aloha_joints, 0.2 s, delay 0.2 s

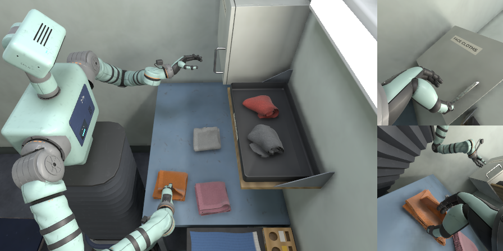R joints 25 55 -54 98 128 -44 -71, 354 -137 48, 3 37 -93, 8 92 37, 40, tips 13 13 104, 17 65 105, 4 66 105. L joints 11 40 -11 135 -8 -77 172, 485 305 406, 94 -30 14, -31 -95 0, 48, tips 12 -9 105, 18 -70 105, 4 -70 105. Torso joints 336. Base. Camera 468 -588 1072, -2 63 -77, 100 1 -2
[0.192, 0.691, -0.188, 2.358, -0.143, -1.341, 3.005, 0.59, 0.012, -0.009, 0.105, 0.018, -0.070, 0.105, 0.004, -0.070, 0.105, 0.441, 0.952, -0.950, 1.707, 2.241, -0.767, -1.239, 0.50, 0.013, 0.013, 0.104, 0.017, 0.065, 0.105, 0.004, 0.066, 0.105, 0.336, 0.000, 0.000, 0.000]

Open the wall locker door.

[0.192, 0.691, -0.187, 2.358, -0.143, -1.341, 3.005, 0.60, 0.012, -0.009, 0.105, 0.018, -0.070, 0.105, 0.004, -0.070, 0.105, 0.475, 1.037, -0.984, 1.760, 2.240, -0.759, -1.197, 0.50, 0.013, 0.013, 0.104, 0.018, 0.065, 0.105, 0.004, 0.066, 0.105, 0.336, 0.000, 0.000, 0.000]
